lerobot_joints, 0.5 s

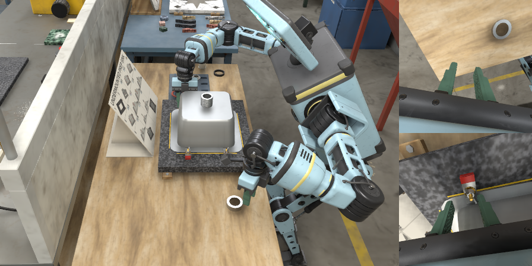R joints 125 38 -94 93 -82 78 144, 563 -156 79, 0 20 -98, -100 0 0, 43. L joints 150 92 -96 116 99 -109 -6, 371 486 190, 0 0 -100, -53 -85 0, 31. Torso joints 316. Base. Camera 580 1259 1076, -5 -77 -63, -100 4 3
{"right_j1.pos": 125.2, "right_j2.pos": 37.7, "right_j3.pos": -94.1, "right_j4.pos": 92.5, "right_j5.pos": -81.7, "right_j6.pos": 77.7, "right_j7.pos": 143.7, "right_grip.pos": 39, "left_j1.pos": 149.7, "left_j2.pos": 91.9, "left_j3.pos": -96.0, "left_j4.pos": 116.3, "left_j5.pos": 98.7, "left_j6.pos": -108.7, "left_j7.pos": -5.9, "left_grip.pos": 28, "t1.pos": 315.9, "forward.pos": 0.0, "left.pos": 0.0, "turn_left.pos": 0.0}

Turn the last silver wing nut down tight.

{"right_j1.pos": 124.7, "right_j2.pos": 34.8, "right_j3.pos": -93.5, "right_j4.pos": 84.9, "right_j5.pos": -81.0, "right_j6.pos": 78.6, "right_j7.pos": 139.0, "right_grip.pos": 39, "left_j1.pos": 149.7, "left_j2.pos": 91.9, "left_j3.pos": -95.9, "left_j4.pos": 116.3, "left_j5.pos": 98.7, "left_j6.pos": -108.7, "left_j7.pos": -5.9, "left_grip.pos": 28, "t1.pos": 315.9, "forward.pos": 0.0, "left.pos": 0.1, "turn_left.pos": 0.0}
